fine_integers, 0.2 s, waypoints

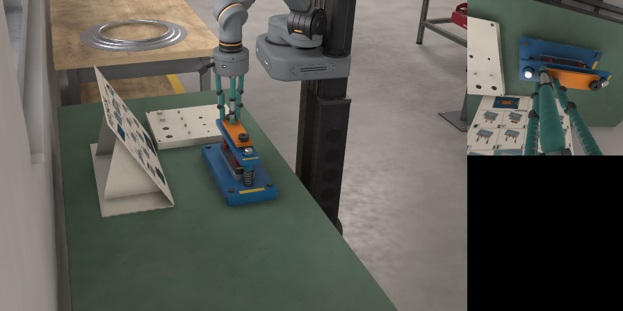R 345 428 164, -1 0 -100, -84 54 0, 35. Base. Camera 643 1928 879, -18 -86 -48, -98 20 1
34462,42782,16352,15116,-27491,-42,3504,0,0,0

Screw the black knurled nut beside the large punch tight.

34475,42882,16352,14996,-27557,-42,4342,-3,16,0
